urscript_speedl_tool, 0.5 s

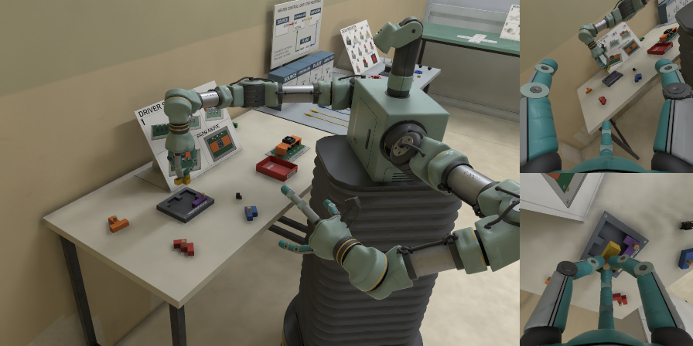R -222 732 1216, 0 100 0, 83 0 -55, 7, tips 0 -12 146, 10 6 146, -10 6 146. L 117 582 803, -51 7 85, 86 1 51, 142, tips 0 82 147, 71 -41 147, -71 -41 147. Base. Camera 849, 2 51 86, 100 -4 0

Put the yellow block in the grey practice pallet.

speedl(in_tool([-0.008, 0.002, 0.048, 0.01, 0.01, 0.02]), a=5) # right
rq_move(255) # right
set_thumb([0.000, 0.000, 0.000]) # right
set_index([0.000, 0.000, 0.000]) # right
set_middle([0.000, 0.000, 0.000]) # right
speedl(in_tool([0.000, 0.000, 0.001, 0.00, 0.00, 0.00]), a=5) # left
rq_move(0) # left
set_thumb([0.000, 0.000, 0.000]) # left
set_index([0.000, 0.000, 0.000]) # left
set_middle([0.000, 0.000, 0.000]) # left
set_base([0.000, 0.000, 0.000])
